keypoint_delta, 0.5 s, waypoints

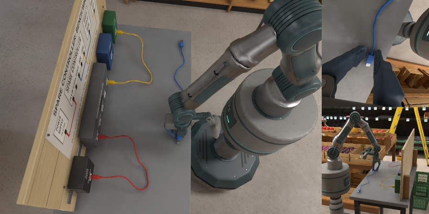R 163 934 324, 16 99 0, 99 -16 -4, 25. Base. Camera 1801, 8 90 42, 100 -8 0

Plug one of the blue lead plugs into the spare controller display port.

R501509500524496498475504500 B500500500
